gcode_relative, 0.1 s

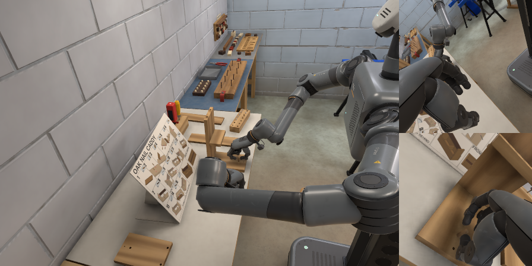R 544 -95 29, 6 -2 -100, 100 6 6, 7, tips 17 30 107, 25 63 109, 6 44 74, -13 40 66. L 471 329 233, 1 0 -100, 18 98 0, 42, tips 17 -18 123, 26 -76 124, 6 -76 124, -15 -76 121. Base. Camera 339 898 892, 31 -77 -57, -95 -31 -8

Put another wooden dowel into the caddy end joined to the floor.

T1 G91 G1 X0.4 Y0.3 Z7.1 A0.0 B0.0 C0.0 S7.0
